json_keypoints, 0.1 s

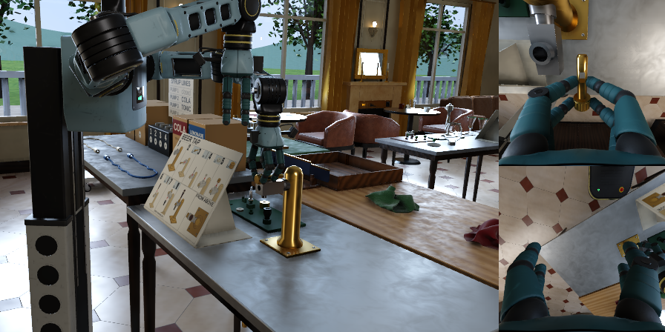R 372 -302 419, 0 0 -100, 0 100 0, 112, tips 19 -66 131, 19 66 131, -19 66 131, -19 -66 131. L 456 -94 237, -1 1 -100, 50 -87 -1, 7, tips 19 12 130, 19 -11 131, -19 -17 131, -19 18 130. Base. Camera 364 -1348 544, 4 98 -22, 100 -3 4
{"right": {"points": [372.6, -302.2, 539.1, 372.3, -368.0, 419.0, 372.4, -236.3, 419.1], "thumb": [18.6, -65.9, 131.2], "index": [18.6, 65.7, 131.2], "middle": [-18.6, 65.7, 131.2], "ring": [-18.6, -65.7, 131.2]}, "left": {"points": [456.9, -95.6, 356.8, 462.5, -106.1, 236.6, 449.1, -82.8, 237.0], "thumb": [18.5, 11.7, 129.9], "index": [18.6, -11.4, 130.8], "middle": [-18.6, -17.1, 130.8], "ring": [-18.6, 17.9, 130.2]}, "base": [0.0, 0.0, 0.000]}

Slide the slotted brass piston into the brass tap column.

{"right": {"points": [372.4, -301.3, 539.2, 372.2, -367.2, 419.3, 372.3, -235.5, 419.2]}, "left": {"points": [456.6, -98.0, 353.2, 461.5, -106.2, 233.1, 451.6, -88.9, 233.2], "thumb": [18.6, -10.1, 118.1], "index": [18.6, 23.3, 106.8], "middle": [-18.6, 18.4, 109.5], "ring": [-18.6, -16.4, 110.5]}}
